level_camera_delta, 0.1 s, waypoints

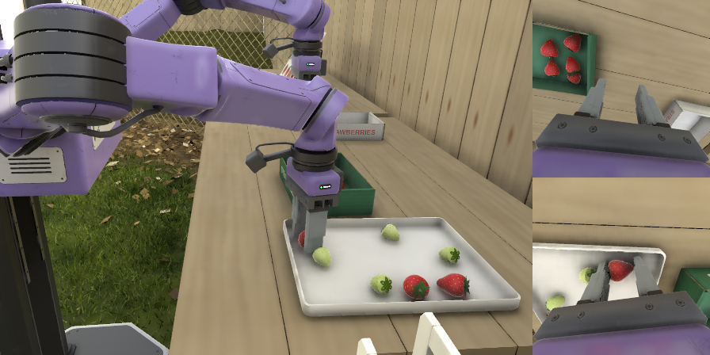R 76 343 594, 0 100 0, -30 0 95, 41. L 93 222 984, 0 100 0, -13 0 99, 50. Camera 364, 1 38 93, 100 -3 0

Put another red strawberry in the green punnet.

R499500500500500499496 L500500499500501500500
